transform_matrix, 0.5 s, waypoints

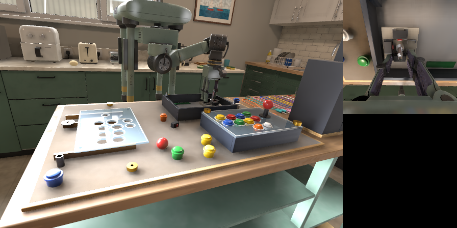R 521 156 60, 0 0 -100, -1 -100 0, 38. Base. Camera 1235 -357 305, -85 38 -38, 38 92 8
matrix: 1.000 -0.006 0.000 0.521 -0.006 -1.000 -0.003 0.156 0.000 0.003 -1.000 0.060; gripper: 0.038
base: 0.000 0.000 0.000

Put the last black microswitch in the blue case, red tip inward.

matrix: 1.000 -0.006 0.001 0.523 -0.006 -1.000 -0.003 0.153 0.001 0.003 -1.000 0.102
